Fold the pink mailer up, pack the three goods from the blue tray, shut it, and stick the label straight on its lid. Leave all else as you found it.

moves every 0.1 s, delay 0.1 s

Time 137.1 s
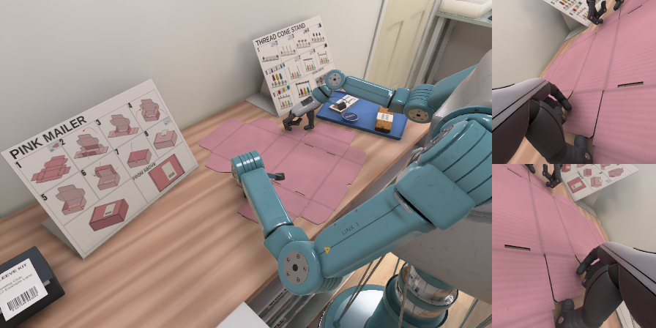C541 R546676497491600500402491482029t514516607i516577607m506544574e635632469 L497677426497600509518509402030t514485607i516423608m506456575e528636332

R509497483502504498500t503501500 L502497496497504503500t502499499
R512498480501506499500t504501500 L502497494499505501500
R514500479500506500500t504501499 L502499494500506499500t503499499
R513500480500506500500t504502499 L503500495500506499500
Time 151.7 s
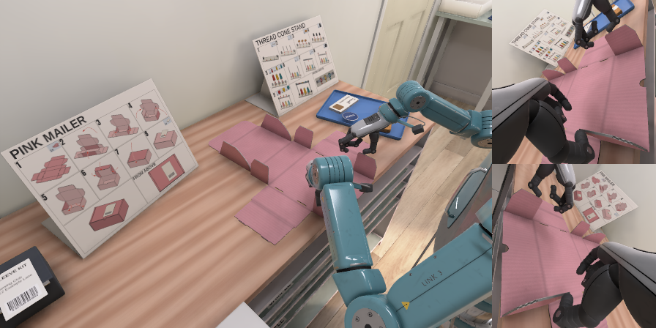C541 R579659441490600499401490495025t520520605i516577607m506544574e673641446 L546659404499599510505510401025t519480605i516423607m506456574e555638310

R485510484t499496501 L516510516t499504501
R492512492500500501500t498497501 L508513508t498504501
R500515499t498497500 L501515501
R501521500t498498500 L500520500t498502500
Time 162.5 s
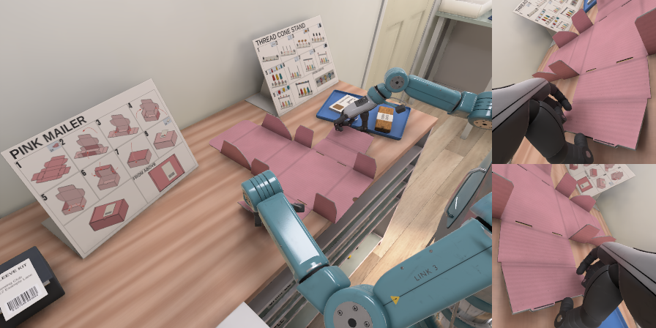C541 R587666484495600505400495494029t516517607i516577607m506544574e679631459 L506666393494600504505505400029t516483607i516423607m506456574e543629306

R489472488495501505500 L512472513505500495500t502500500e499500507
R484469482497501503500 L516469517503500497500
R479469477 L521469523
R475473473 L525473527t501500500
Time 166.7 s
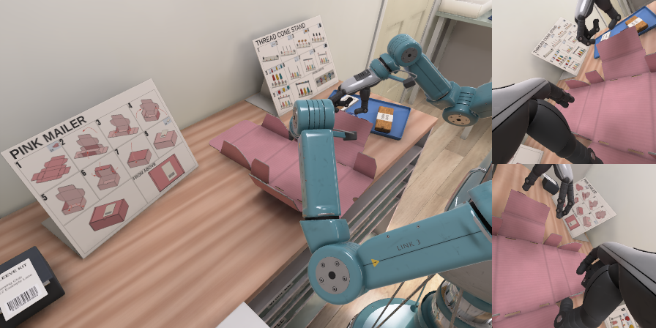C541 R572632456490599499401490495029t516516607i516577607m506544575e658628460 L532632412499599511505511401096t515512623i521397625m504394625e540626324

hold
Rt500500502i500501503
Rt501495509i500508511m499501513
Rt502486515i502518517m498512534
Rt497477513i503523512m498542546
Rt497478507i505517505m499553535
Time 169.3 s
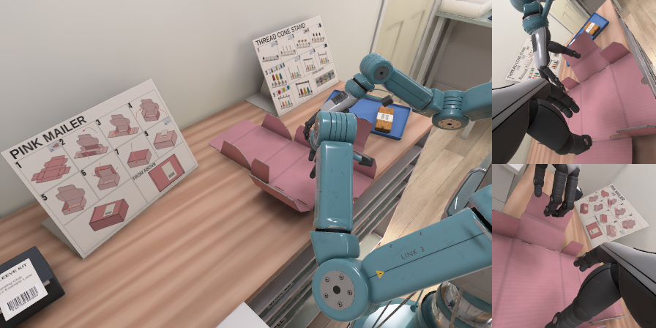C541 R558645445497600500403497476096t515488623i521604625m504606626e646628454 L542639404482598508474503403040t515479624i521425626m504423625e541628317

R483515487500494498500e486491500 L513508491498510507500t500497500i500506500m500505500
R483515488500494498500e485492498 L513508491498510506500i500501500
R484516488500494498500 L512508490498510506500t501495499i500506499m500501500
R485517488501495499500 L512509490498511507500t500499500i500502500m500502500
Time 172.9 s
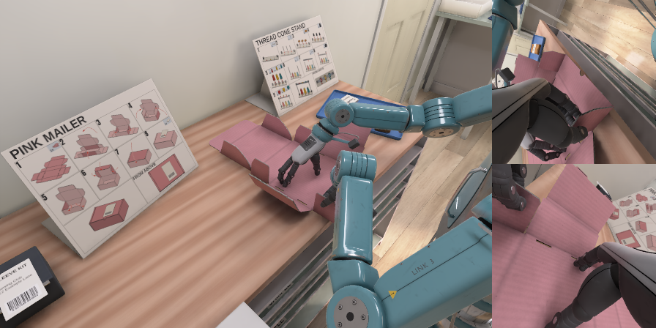C541 R540672431499600500409499459096t516488623i521604625m505606625e633627443 L551660395459590513440484422007t515465624i521443625m504443625e544629304

Lt500497500i500505500m500505500
Rm499504501 L498499505498500498500t500496500i500504500m500504500
L496498509497500496500t500496499i500503499m500501499
L492497511496500495500t501485494i499509495m500504497
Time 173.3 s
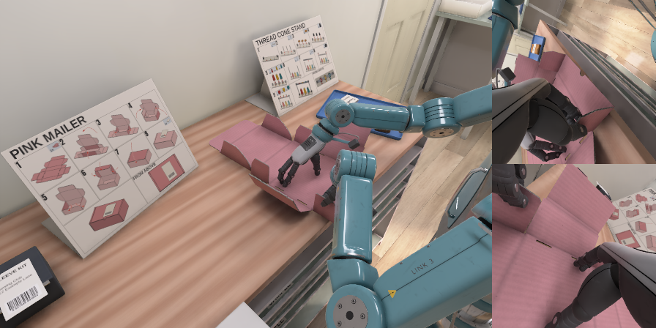C541 R540672431498600500409499459096t515488623i521604625m504605625e633627443 L551660396460591512440484422001t516464625i521447626m504448626e544629306

L488497511495500495500t502476489i499515492m500507495
Rm499504501 L485497513495500494500t503474488i499516492m500509495
L483498514495500494500
L482501515
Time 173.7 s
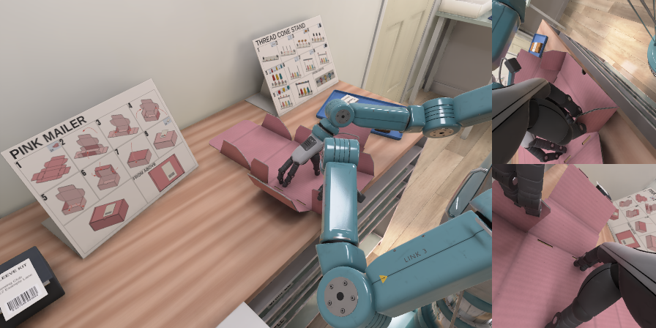C541 R540672431498600500409499459096t515488623i521604625m503608625e633627443 L548659401469595504438483424000t516461623i521449624m503447625e541628315

Rm501500501 L481504516m502510495
Rm502499501 L480508516
L480513516
Rt500499500m502498502 L481518515
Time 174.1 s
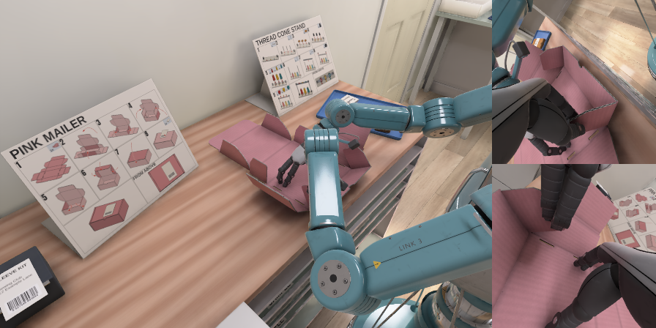C541 R540672431498600501409499459096t515488623i521604625m503610625e632627443 L541659407471596503437484424000t514461623i517450624m505447626e540626321

Rm502497502 L483521513
Rm502496502 L487523509
L490522506
Rm502496501 L494517503
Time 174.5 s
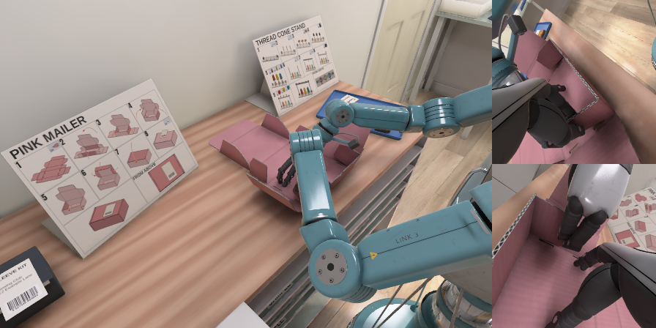C541 R540672431498600500409499459096t515487623i521604625m503609625e632627443 L536665411471596503437484424000t513462623i517451623m505447625e540627325

Rm502495501
Lt507474488i502512495m500510494
Rt500501500m503494502 L499506498
L499505498t506480492i502510496m500508496
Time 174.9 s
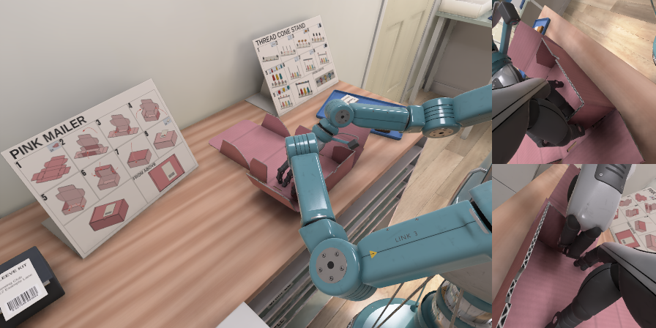C541 R540672431498600500409499459096t515487623i521604625m503609624e632627443 L535667413471596503438484424000t512462624i517451623m506448625e540627325

L499502498t502493498i501503499m499502499
Rm503493502 L499499498t499500500i500499500m500499500
L499499499t500501500i499498500m500498500
Rm502492503 Lt500501500i499498500m500497500
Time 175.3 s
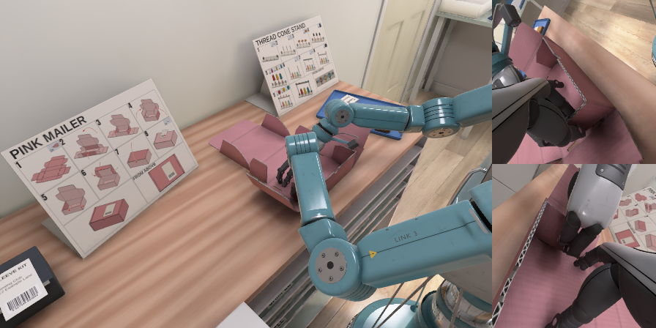C541 R540672431498600500409499459096t516488623i521604625m504609624e632627443 L535667412471596503438483424002t512465624i517450623m505447625e540627325

Lt500501499i499497500m500497500
Rm503491503 L499500500t501504499i499493500m500493500
L499490498t502508500i500489501m500492500
L499478497t502505501i502490502m499492500
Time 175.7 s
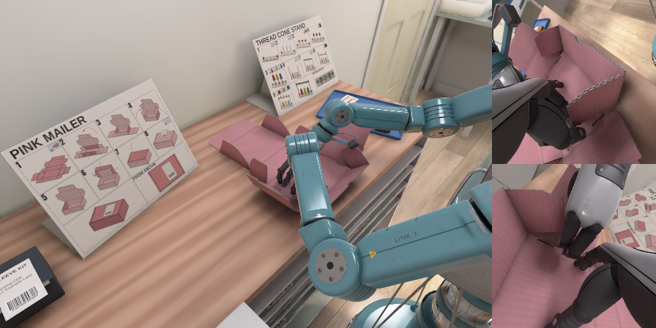C541 R539672431498600500409498459096t516488623i521604625m504608625e632627443 L535665412471596503438483424012t513469623i517444623m505440625e540627325

Rm502491502 L495467498i502492502
L489464500499500499500i503495501
L476473508498501498500t501500500
Rm502490502 L465486516498501498500i502499500
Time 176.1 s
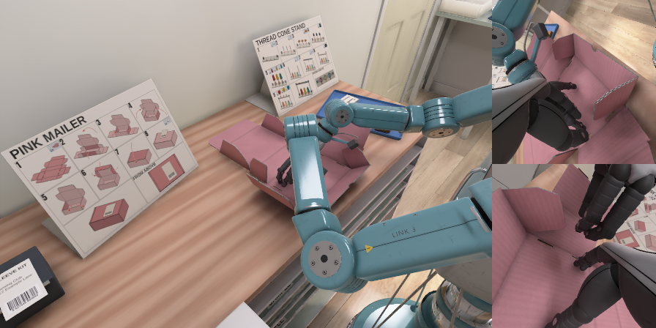C541 R539672431498600500409498460096t516488623i521604625m504608625e632627443 L529652412472596502437483424021t514471624i520436625m504436625e535621328

L464494525t501500500
L468497532499501499500
L475501537
L481507536
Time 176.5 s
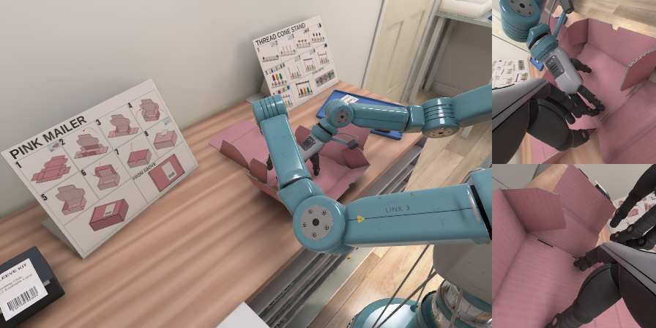C541 R539672431498600500409498459096t516488623i521604625m504607625e632627443 L516650425474597501436483425021t515472624i521436625m504436625e534613344

L486517524
Rm503490502 L489524511
L492523503
L495517501
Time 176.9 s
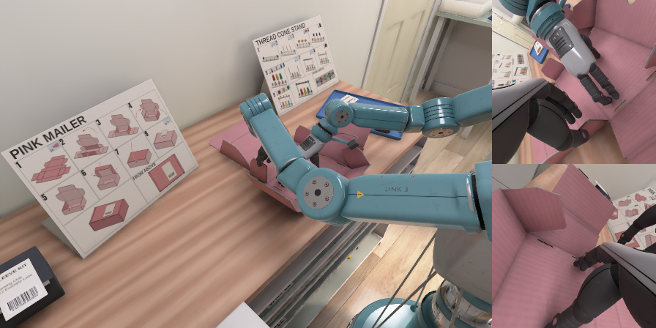C541 R539672431498600500409498459096t516488623i521604625m504607625e632627443 L511657431474597501436483425021t515472624i521436625m504436625e536610351

Rm503489502 L498509500
hold
L500501500
hold
hold
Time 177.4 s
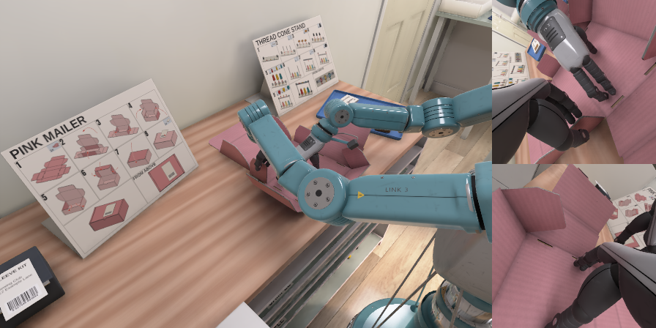C541 R539672431498600500409498460096t516488623i521604625m504607625e632627443 L511660431473596501436483425021t515472624i521436625m504436625e537611352

hold
L499501501
hold
L499500501
Rm502488502 L499500501
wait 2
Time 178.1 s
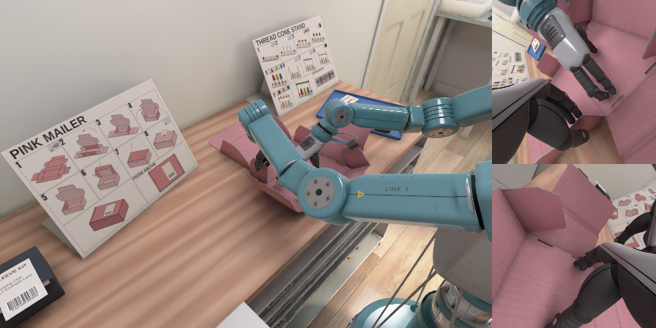C541 R539672431498600500409498459096t516488623i521604625m504607625e632627443 L510660431473596501436483425021t515472624i521436625m504436625e537611352

hold
hold
hold
Rm502488503
hold
hold
hold
hold
Rm503488502
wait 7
R505501500m502487502 Lt500495500i500504500m500504500
R507492499501498494500 Lm500505500
R513487494501493496500 Lt500495500i500505500m500505500
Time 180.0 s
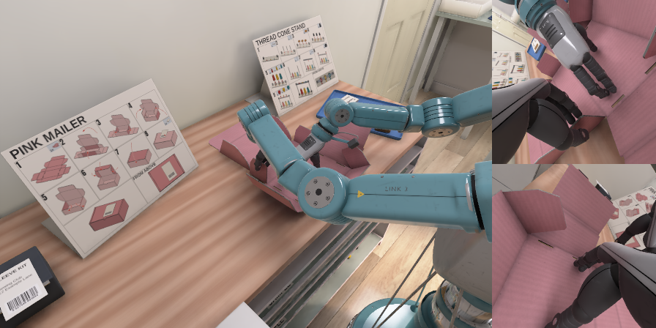C541 R541671431501600501409501459096t516488623i521604625m506597627e632627443 L510660431473596501436483425015t515468624i521438625m504439625e537611352

R518486488501487498500m500502499 Lt500496500i500505500m500505500
R520492487500485499500m498510498 L500500499t500496500i500505500m500505500
R517497489500487499500m498511498 Lt500496500i500505500m500505500
R515500490500488499500 Lt500496500i500505500m500505500
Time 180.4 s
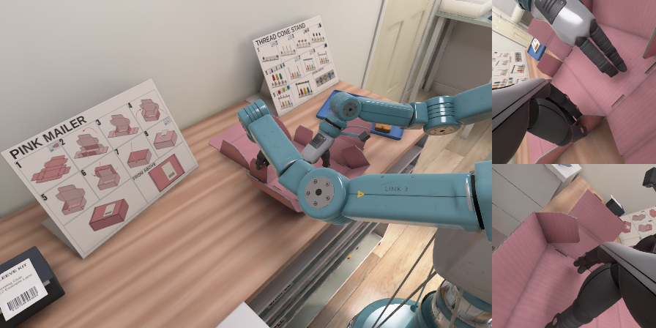C541 R547667426502600502417502444096t515488623i521604625m505601626e635627446 L510660431473596501436483425006t515464624i521443625m504444625e537611352

R515502489500488499500 Lt500496500i500505500m500505500
R513506490499490500500 Lt500499500i500501500m500501500
R511511492499492500500 Lt501488496i500506497m500503498
R507514496500495500500 Lt502478491i499512494m500506496
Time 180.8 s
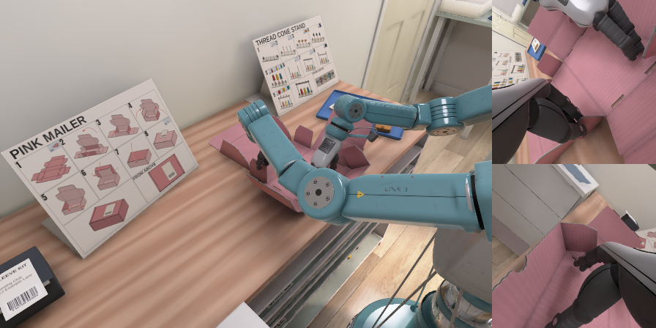C541 R554669422502600502428503431096t515488623i521604625m504606625e638629446 L510660431473596501436483425000t515462625i521447625m504447626e537611352

R504515500 Lt503472487i498517492m501509495
R503512502 Lt503474487
R503512503 Lt503473487i496517492m501510495
R503511503 L503500498501500501500m500508496
